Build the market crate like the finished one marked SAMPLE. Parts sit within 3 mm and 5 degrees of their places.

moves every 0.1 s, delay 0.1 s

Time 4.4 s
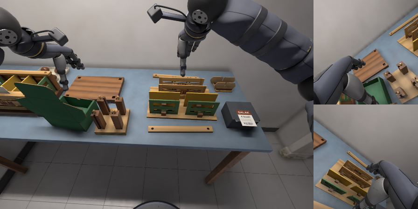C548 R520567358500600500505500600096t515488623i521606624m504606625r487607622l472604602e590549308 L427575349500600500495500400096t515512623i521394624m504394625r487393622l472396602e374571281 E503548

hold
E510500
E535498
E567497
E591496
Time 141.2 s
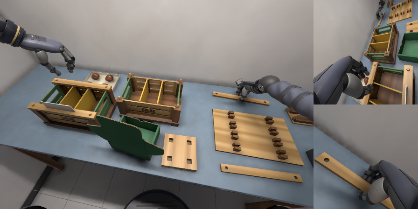C551 R616649382500600500522500598029t515523625i521567626m504567626r488568622l472573609e621575282 L413582355500600500416500445024t515473624i521433626m504434625r488433622l473431609e369562274 E500552

Rt500501499i500498499m500494499r500494500l500495500
Rt500504499i499496499m500498499r500492500l500492500
Rt501512497i499494498m500499499l500491500
Rt501519496i499491498m500498499r500498499
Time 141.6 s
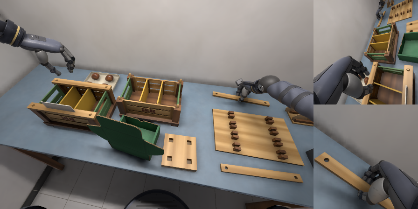C551 R616649382500600500522500598027t515522625i521564626m504564625r487562623l472564610e621575282 L413582355500600500416500445024t515473624i521433626m504434625r488433622l473431609e369562274 E500552

Rt501521495i500491498m500497499r500496499
R500495500i500490497
R500485500r501496499
R500472500i500489496m500496498r501495498
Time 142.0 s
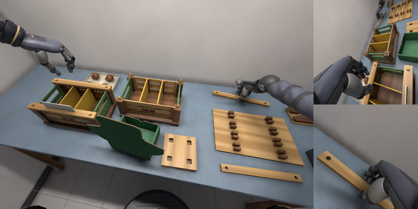C551 R615646382500600500522500598025t516525625i521565626m504565626r487561622l472561609e621574282 L413582354500600500416500445024t515473624i521433626m504434625r488433622l473431609e369562274 E500552

R500462499
R496452500i499488497r500498499
R489445501
R478444501e503481502
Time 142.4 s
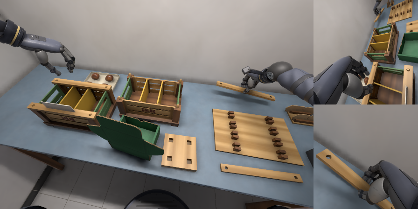C551 R613627382500600500522500598025t516525624i521565626m503565625r487560622l472561609e624568280 L413582355500600500416500445024t515473624i521433626m504434625r488433622l473431609e369562274 E500552

R468447501e500482505
R458455502e495486511
R450463503500499500500e490491517
R445472503e486494521
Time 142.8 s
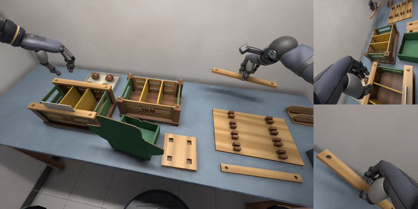C551 R596606383500600500522499598025t516525624i521565626m503564625r487560622l472561609e623562284 L413582355500600500416500445024t515473624i521433626m504434625r488433622l473431609e369562274 E500552

R441479503499499500500t499518495i500488496m501496499r500499500e483494523
R439484503499498500500e479495526
R438488503e475496528
R438492503500499500500
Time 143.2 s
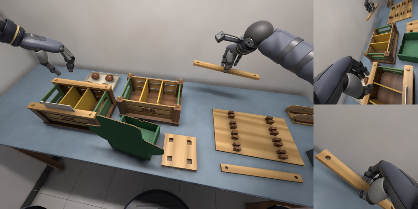C551 R570599384500600500520500598025t515525624i521565626m504565625r487561622l472561609e614559295 L413582355500600500416500445024t515473624i521433626m504434625r488433622l473431609e369562274 E500552

R438495503500499500500r500497499
R437498503500499500500
R437500503e461499527
R437501503500499500500e460498524
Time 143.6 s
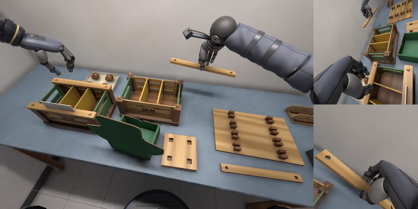C551 R543598385501600500519500598025t515525624i521565626m504565625r487561622l472561609e598559308 L413582355500600500416500445024t515473624i521433626m504434625r488433622l473431609e369562274 E500552

R438502503500498500500e456499523
R437502503e455500519
R437502502e451499517
R440502502501499501500e451499514
